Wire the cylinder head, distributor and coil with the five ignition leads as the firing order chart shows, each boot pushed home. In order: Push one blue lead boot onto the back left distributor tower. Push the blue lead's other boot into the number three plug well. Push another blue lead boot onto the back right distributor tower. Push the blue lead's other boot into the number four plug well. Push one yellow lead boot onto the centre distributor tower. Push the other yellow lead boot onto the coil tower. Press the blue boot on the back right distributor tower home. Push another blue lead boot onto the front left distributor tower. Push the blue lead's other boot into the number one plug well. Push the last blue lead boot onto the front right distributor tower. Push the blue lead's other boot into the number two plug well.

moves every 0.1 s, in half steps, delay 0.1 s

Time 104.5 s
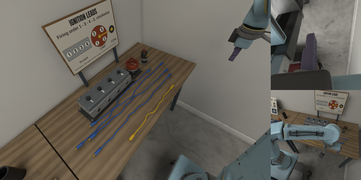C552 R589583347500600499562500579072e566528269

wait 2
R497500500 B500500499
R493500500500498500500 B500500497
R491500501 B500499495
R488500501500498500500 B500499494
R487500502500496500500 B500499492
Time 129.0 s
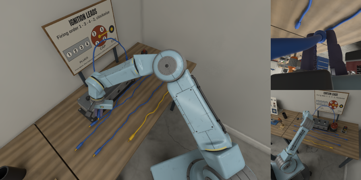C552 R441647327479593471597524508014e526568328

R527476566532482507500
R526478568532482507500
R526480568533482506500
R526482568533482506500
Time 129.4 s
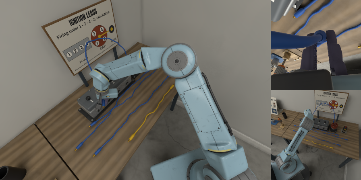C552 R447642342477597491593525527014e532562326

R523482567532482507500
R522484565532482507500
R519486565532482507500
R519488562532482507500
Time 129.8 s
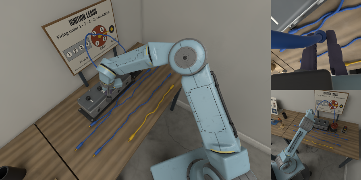C552 R451639355472596509587521544014e535559325

R517490562533482506500
R514490558533482506500e520492501
R514492554532482507500
R511496554530482508500
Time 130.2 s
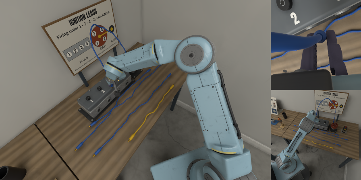C552 R455637370464589529578511562014e541556325

R506496550530484508500
R505498548529486506500
R498502546521490505500
R491506543511494502500
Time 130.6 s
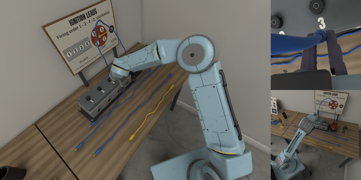C552 R456637381456580542570501571014e541556325

R492506527
hold
hold
hold
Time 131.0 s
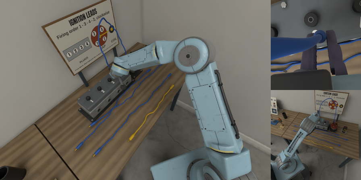C552 R455637384456579543569500572014e540559327

hold
hold
hold
hold
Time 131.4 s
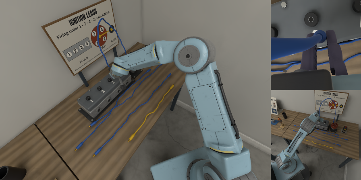C552 R455637384456579543569500572014e540559327

hold
hold
hold
hold
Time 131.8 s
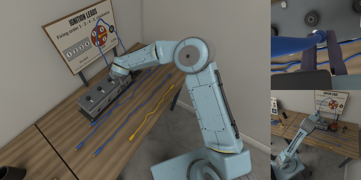C552 R455637384456579543569500572014e540559327

hold
hold
R486498505
R473496510501500502500
R464500511
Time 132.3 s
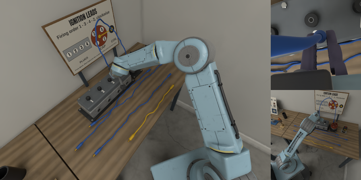C552 R454637385456579543569500572014e539559327

R466504511501500502500
R476510507
R490514502
R496510501501500502500
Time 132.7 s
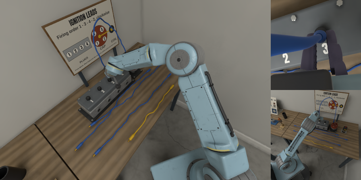C552 R447639387455578543569500572014e534564329

R498512501
R500518500
R500524500
R498534501
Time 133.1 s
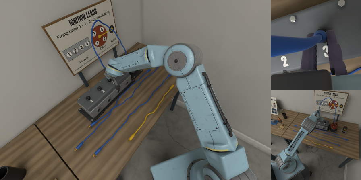C552 R447641387454577544569500572014e533565329

R498534501
R500534503
R500522503
R500510503
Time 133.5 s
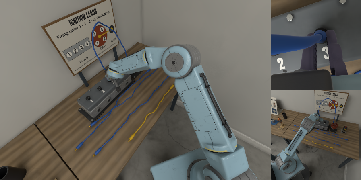C552 R447643387454577545569499572014e532565328

R500498503
R498496501
hold
R500496500
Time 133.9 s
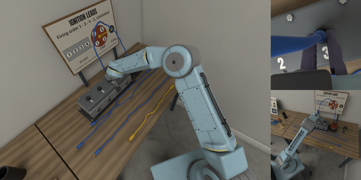C552 R446643387455578543569500572014e532565329

hold
R500500500500500500500
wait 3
R500500500500500500510
R500500500500500500507
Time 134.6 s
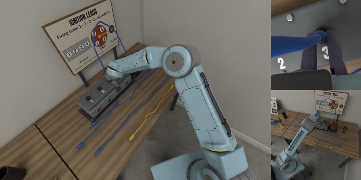C552 R446643387455578543569500572017e532565329

hold
hold
R502500499
R513486491
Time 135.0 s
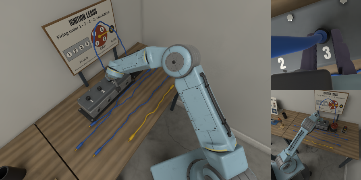C552 R446643387455578543569500572022e532565329

R527470479
R540468477500494493500
R546478485499484481522
R544492496497480475500
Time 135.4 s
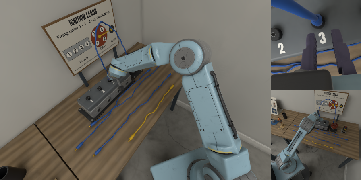C552 R454638383458581541565496576025e539559327

R541498503498478472500
R539504507498476472500
R540506511495476472500
R543508516496478473500
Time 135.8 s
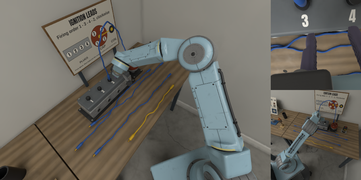C552 R463638384469589532549486586044e545561330

R547510518498476472500
R551514523498476472500
R552514529498476472500
R556516531498478472500
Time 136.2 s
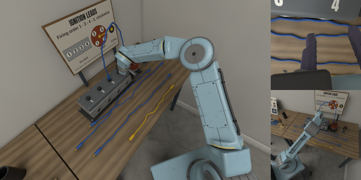C552 R474640389483595526529480594044e547564333

R557518533498478472500e504520517
R557520536498478472500e503524518
R559520539498476472500
R559520542499476471500
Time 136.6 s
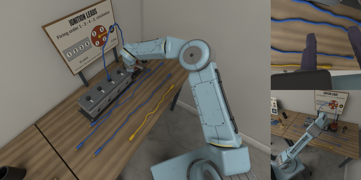C552 R487645397499598522507478597044e548568336

R560522543499478471500
R558524544498478472500
R561524548498476472500
R558524547498476472500
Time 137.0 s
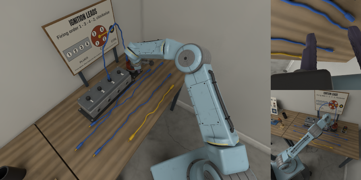C552 R501650407516596522485480597044e546574340

R555524547498478472500
R552524546499478471500
R550524546499476471500
R546524544498476472500
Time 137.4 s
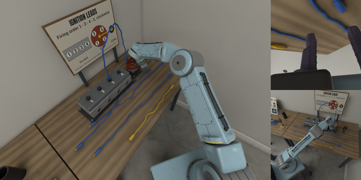C552 R512655417532591524465488593044e542582343

R540524543498478472500
R537528542499478474500
R532532541498480477500e492550516
R524534534498486484500
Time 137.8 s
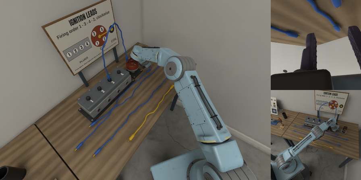C552 R521661426545585529448498586044e539592346

R513536525500494493500
R502524513
R499510506502500499500
R501500502
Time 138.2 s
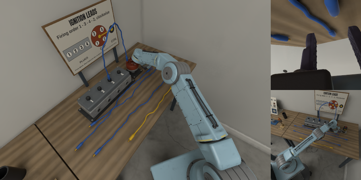C552 R522666430547583530446500584044e538598348

hold
hold
hold
R500522500502500499500
R500542500
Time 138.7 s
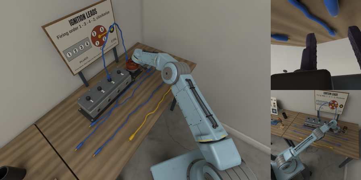C552 R522668430547583531446500584044e538599348

R498546501
R500534500
R500518500
R500508500
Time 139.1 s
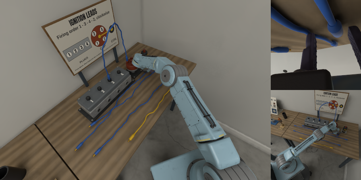C552 R522675430548582531446499584044e537603349

R500508500499500498460
R500508500499500498460
R500508500500500500460
R500508500500500500467
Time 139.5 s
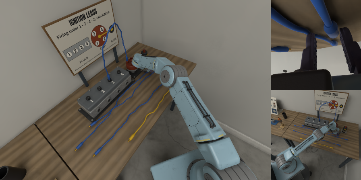C552 R522675430548582531446500584019e536604349

hold
hold
hold
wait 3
R499486498500500503500
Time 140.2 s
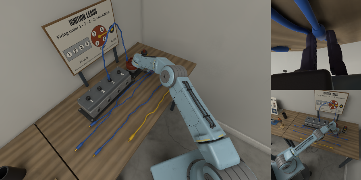C552 R522675430549582531446500584014e536604349

R496462498501502504500
R492444499502510513500
R487444499502518520500
R487454499505522524500
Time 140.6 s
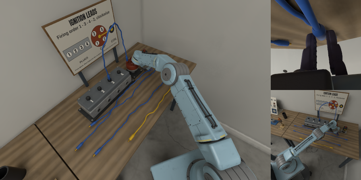C552 R521666430544585530451496587014e538597348

R486462498506524525500
R486468498504524527500
R484466499504524527500
R484468499504524527500
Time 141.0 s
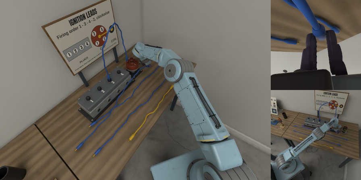C552 R518659429534590526467485593014e541594347

R483470500505524528500
R480472499507524527500e524484500
R482472498506522525500
R480474499504522527500
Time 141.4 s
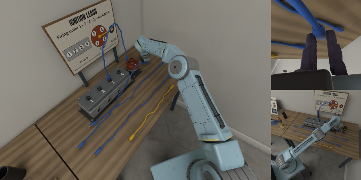C552 R513651429518595526491476597014e546589347

R478474501505524528500
R478476501505524528500
R478478501504522527500
R480478502504524527500
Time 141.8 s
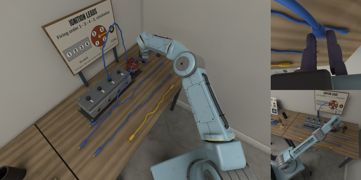C552 R509645429503596527514472595014e550585346

R478480503504524527500
R478482503507524527500
R478484503507524527500
R478486503505522528500
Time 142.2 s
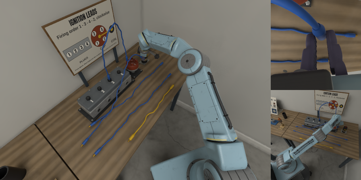C552 R504641430489594532536473589014e554582345

R479488505504522527500
R479488505504524527500
R479488505504524527500
R480490507507524527500
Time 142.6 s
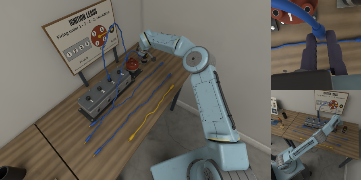C552 R500639431478590538554479582014e557581345

R481494508507524527500
R480494507505522528500e516498501
R481496508504522527500e513500501
R484498512505522524500
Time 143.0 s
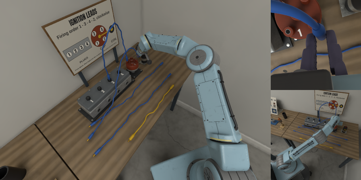C552 R495637433467581548573490568014e560579345

R479498512505520524500
R478502518504514517500
R479508522501508509500
R485506513
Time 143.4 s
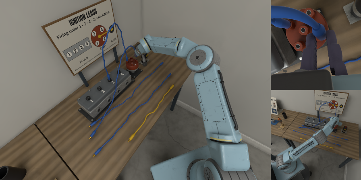C552 R490637436462575555582499558014e557581345

R495502503
hold
hold
hold
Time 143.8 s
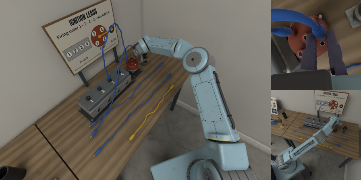C552 R489638437462575555582500557014e557582346

hold
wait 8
R498500501501500502500
R487498506505500504500
R477498509510500507500
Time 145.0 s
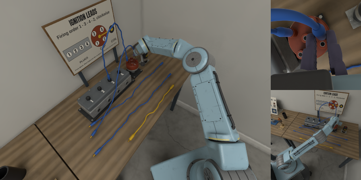C552 R488638438461573556582500557014e556583346

R474498511518500512500
R478498511520500515500
R481498508520500515500
R485500506518500512500
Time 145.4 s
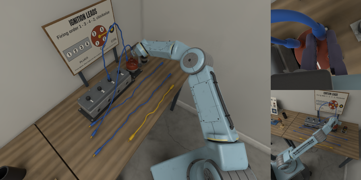C552 R484638440455562564582500557014e554582345

R488506504511500509500
R492514503506500505500
R497514502
R498512501
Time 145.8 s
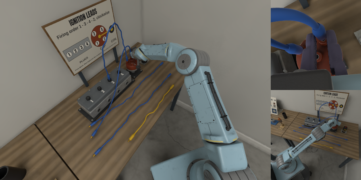C552 R481640441452554569582500557014e549581344

R500518500
R500524500
R500536500
R500548500
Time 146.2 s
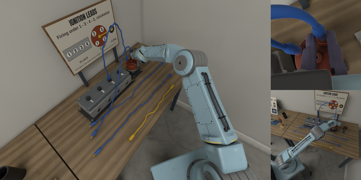C552 R481641441451552570582499557014e546580343

R500550500
R497546500
R499534498
R498510501
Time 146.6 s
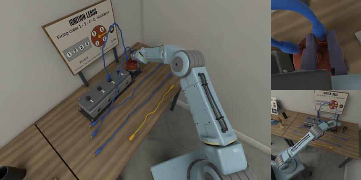C552 R481644441452553570582499557014e545581343

R499496498
hold
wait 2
R500500500
hold
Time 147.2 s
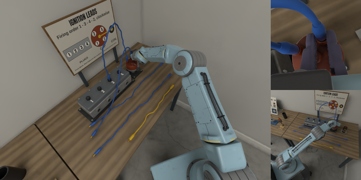C552 R481644441452554569582500557014e547582344

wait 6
R500500500500500500510
R500500500500500500508
hold
hold
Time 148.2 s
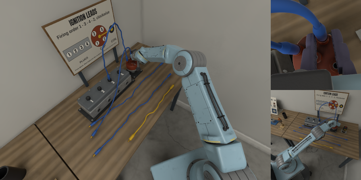C552 R481643441452554569582500557022e547582344

R504498495
R510488476
R515480455497502500500
R513480439487506499500
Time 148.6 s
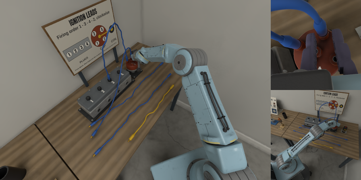C552 R483642438452555569582500557022e546578342

R508492438476510500511
R502500444470514499500
R496504449467514499500
R489504446466514500500
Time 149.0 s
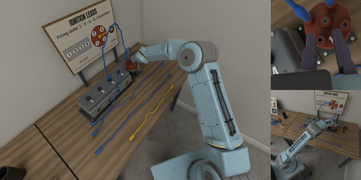C552 R484640423459568560587511547024e549567335

R488506445466514500500
R483508441466514500500
R479510439464514498500
R475510434464514498500
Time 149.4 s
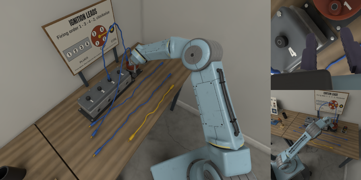C552 R481641411465582545592521533033e549565334

R472512429466514500500
R470512426466514500500
R466512421466514500500e485500496
R463514416466514500500e483502497
